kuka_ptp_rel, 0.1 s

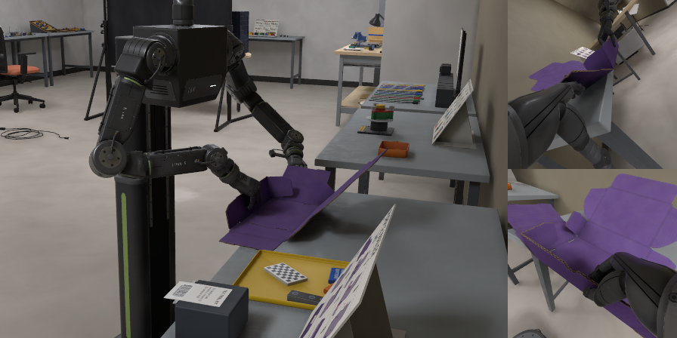R joints -4 36 -45 122 20 -48 44, 318 -28 863, -16 43 -89, 94 33 -1, 0, tips 13 33 103, 18 44 105, 3 44 105, -11 42 103, -23 43 92. L joints -35 53 -4 97 130 -40 -108, 301 299 822, 23 -34 -91, -52 75 -41, 81, tips 13 31 89, 17 -110 90, 4 -111 90, -11 -111 87, -26 -106 69. Torso joints 832. Base. Camera 1200 -1564 1458, -48 84 -27, 87 50 2

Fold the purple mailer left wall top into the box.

R: PTP_REL {A1 2.07, A2 -0.35, A3 -0.63, A4 -0.79, A5 2.60, A6 -2.38, A7 -0.68}
R: GRIP(0.1)
